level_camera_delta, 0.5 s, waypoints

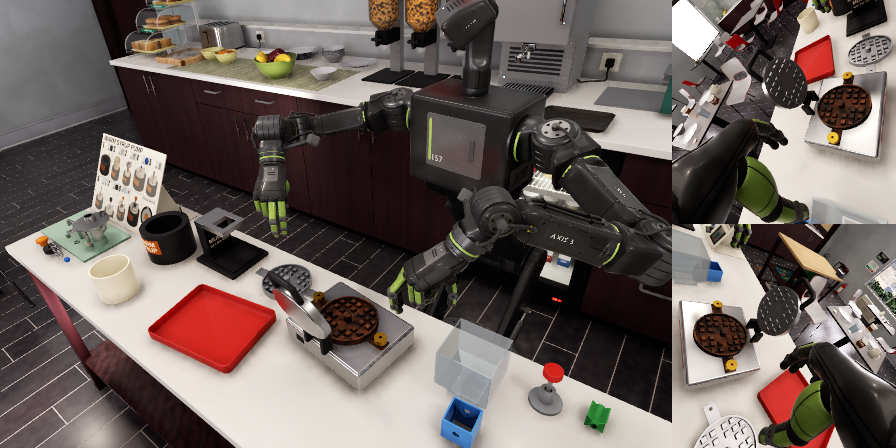R -175 570 907, 1 100 -2, -4 -2 -100, 80, tips 15 -1 124, 24 92 125, 6 96 125, -10 41 66, -21 39 60. L 118 579 607, 2 100 -1, 100 -2 0, 80, tips 15 1 124, 24 -92 125, 6 -96 125, -10 -40 66, -22 -39 60. Base. Camera 1626, -4 54 84, 100 8 0

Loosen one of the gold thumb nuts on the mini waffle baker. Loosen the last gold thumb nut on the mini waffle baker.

R520524473500513500460t500522500i500483500m500478500r500500500l500501501 L474524522500487500460t500478500i500517500m500522500r500500500l500500500 B500500500
